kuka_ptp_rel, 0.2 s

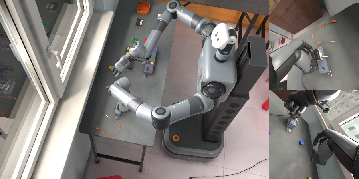R joints 66 58 -81 112 31 -30 38, 613 -12 95, 38 7 -92, 51 82 27, 5, tips 18 31 107, 25 62 109, 6 44 75, -13 40 67. L joints 85 56 -95 83 -89 88 -34, 546 184 37, 2 -30 -95, 24 -92 30, 0, tips 17 -37 108, 24 -51 109, 6 -45 63, -14 -43 56. Torso joints 558. Base. Camera 426 1022 1776, 3 -49 -87, -99 -12 3

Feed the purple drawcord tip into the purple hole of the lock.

R: PTP_REL {A1 0.02, A2 -0.04, A3 -0.02, A4 -0.06, A5 0.03, A6 0.01, A7 -0.02}
R: GRIP(5.3)
L: PTP_REL {A1 -0.01, A2 -0.13, A3 0.08, A4 -0.37, A5 0.25, A6 0.19, A7 -0.42}
L: SET_thumb({thumb_x 0.2, thumb_y 1.4, thumb_z 0.2})
